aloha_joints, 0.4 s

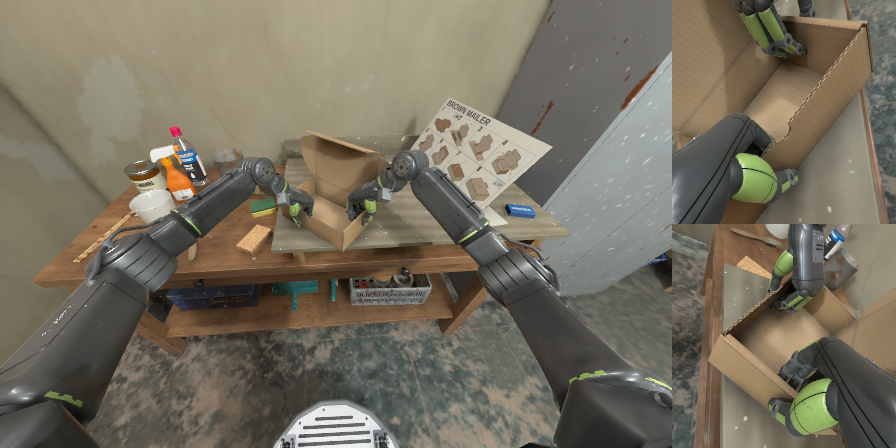R joints 61 23 -45 74 68 -79 -23, 581 -96 129, -4 -2 -100, 53 85 -4, 14, tips 17 36 123, 21 65 125, 4 64 123, -12 61 120, -28 63 109. L joints 71 21 -66 60 80 -68 -27, 610 83 98, -5 8 -100, -51 85 10, 0, tips 18 -41 124, 17 -53 125, 4 -50 123, -12 -46 119, -28 -51 109. Torso joints 379. Base. Head -2 44. Camera 99 -4 582, 72 -3 -69, -4 -100 0
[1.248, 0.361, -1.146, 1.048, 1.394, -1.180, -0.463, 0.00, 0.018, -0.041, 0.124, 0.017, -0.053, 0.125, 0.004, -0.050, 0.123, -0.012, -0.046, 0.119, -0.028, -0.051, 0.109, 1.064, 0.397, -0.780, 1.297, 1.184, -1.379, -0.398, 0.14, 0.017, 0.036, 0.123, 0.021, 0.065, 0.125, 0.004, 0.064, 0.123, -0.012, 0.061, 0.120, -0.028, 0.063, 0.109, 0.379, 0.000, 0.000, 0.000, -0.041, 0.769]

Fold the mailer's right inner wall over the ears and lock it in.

[1.229, 0.358, -1.160, 1.031, 1.383, -1.175, -0.470, 0.00, 0.020, -0.074, 0.107, 0.020, -0.036, 0.117, 0.005, -0.045, 0.121, -0.012, -0.047, 0.120, -0.028, -0.051, 0.109, 1.076, 0.373, -0.816, 1.240, 1.164, -1.413, -0.404, 0.00, 0.019, 0.063, 0.110, 0.020, 0.045, 0.119, 0.004, 0.059, 0.122, -0.012, 0.059, 0.120, -0.028, 0.063, 0.109, 0.378, 0.000, 0.000, 0.001, -0.041, 0.769]
